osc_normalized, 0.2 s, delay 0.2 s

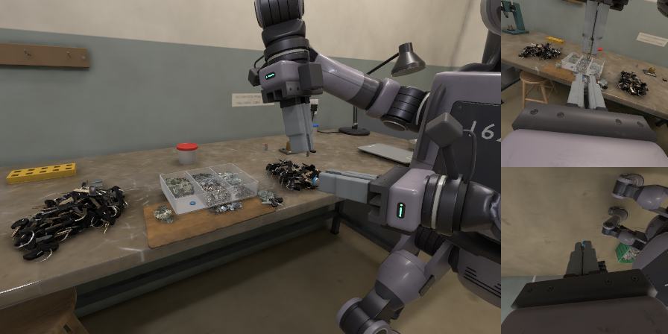R 441 -185 198, -8 30 -95, -97 -25 0, 6. L 427 -129 153, 26 -96 -13, -96 -26 0, 11. Camera 713 107 303, -48 -80 -35, -86 51 3

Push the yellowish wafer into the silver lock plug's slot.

[-0.010, 0.028, -0.042, -0.008, 0.001, -0.002, 0.87, 0.000, 0.000, 0.000, 0.000, 0.000, 0.000, 1.00]
